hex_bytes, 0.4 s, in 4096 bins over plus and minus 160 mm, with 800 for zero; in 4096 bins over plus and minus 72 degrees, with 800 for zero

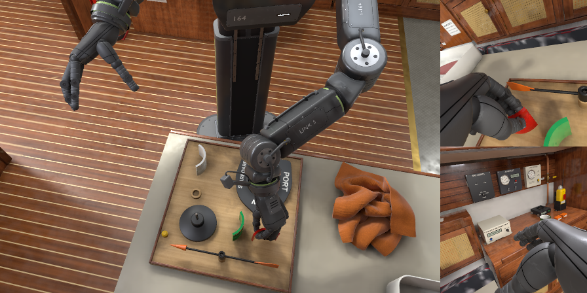R -197 430 375, 30 63 -71, -89 -10 -45, 81, tips 13 -10 103, 18 89 104, 3 90 105, -11 90 102, -24 88 86. L 81 771 253, -20 97 -13, -54 0 84, 1, tips 13 -32 104, 20 -45 105, 6 -46 105, -8 -36 48, -18 -35 43. Base. Camera 842, -1 85 53, 100 1 0

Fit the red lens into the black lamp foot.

8027FC80080080080000080080080080080080080080080080080080080080080076F88A72E7937FB9C0FFF800800800800800800800800800800800800800800800800800800
